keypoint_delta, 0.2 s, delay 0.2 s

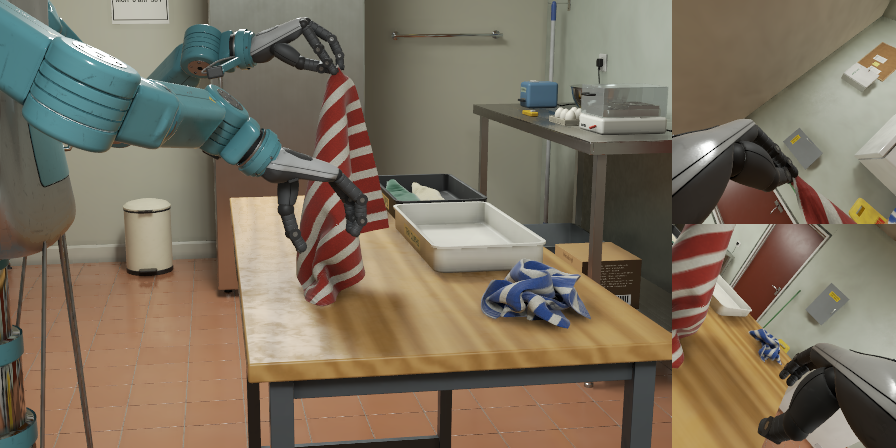R -16 285 1264, 24 97 8, 92 -26 29, 59, tips 15 9 124, 21 84 125, 4 84 125. L -5 76 1558, 82 57 -10, -56 82 8, 0, tips 10 -44 123, 20 -43 123, 4 -53 126. Base. Camera 437, 0 21 98, 100 1 0

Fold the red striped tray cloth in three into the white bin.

R500500500496501499504499501t500500500i500500500m500500500 L500500500t508474488i498513493m501511494 B500500500
